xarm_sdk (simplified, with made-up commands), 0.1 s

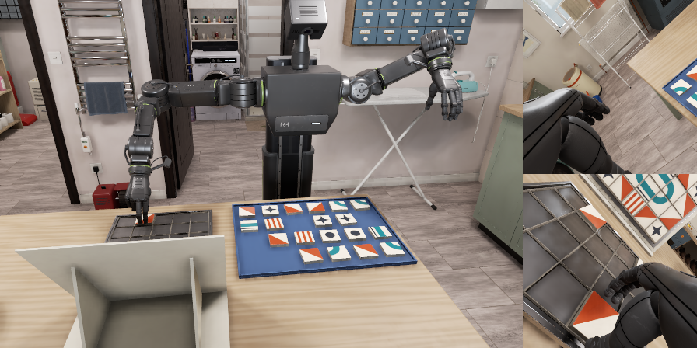R 407 -532 896, -1 -6 -100, 100 1 -1, 50, tips 12 8 105, 20 71 105, 6 71 105, -8 36 47, -18 35 43. L 417 323 1187, 0 0 -100, -100 -1 0, 81, tips 13 10 103, 18 -89 104, 3 -90 105, -11 -90 102, -24 -88 86. Base. Camera 1355 -296 1475, -89 11 -44, 12 99 0
right.set_servo_cartesian([406.5, -532.2, 895.6, -179.4, 3.6, 90.8])
right.set_gripper_position(532)
right.move_thumb(12.4, 7.8, 104.8)
right.move_index(19.8, 70.9, 105.3)
right.move_middle(5.7, 70.8, 105.5)
right.move_ring(-8.4, 35.6, 47.1)
right.move_little(-18.4, 34.8, 43.0)
left.set_servo_cartesian([417.0, 322.7, 1187.2, 180.0, 0.1, -89.5])
left.set_gripper_position(850)
left.move_thumb(12.7, 10.4, 103.3)
left.move_index(17.7, -89.0, 104.3)
left.move_middle(3.4, -89.5, 105.2)
left.move_ring(-10.5, -90.1, 102.1)
left.move_little(-23.7, -87.9, 85.7)
base.move(0.0, 0.0, 0.0)

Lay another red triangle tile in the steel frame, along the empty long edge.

right.set_servo_cartesian([409.2, -511.4, 918.7, -179.8, 0.1, 90.8])
right.set_gripper_position(672)
right.move_thumb(12.4, -0.2, 104.8)
right.move_index(19.8, 78.9, 105.3)
right.move_middle(5.7, 78.7, 105.5)
right.move_ring(-8.4, 33.6, 50.1)
right.move_little(-18.4, 33.8, 46.0)
left.set_servo_cartesian([416.9, 322.7, 1187.2, 180.0, 0.0, -89.5])
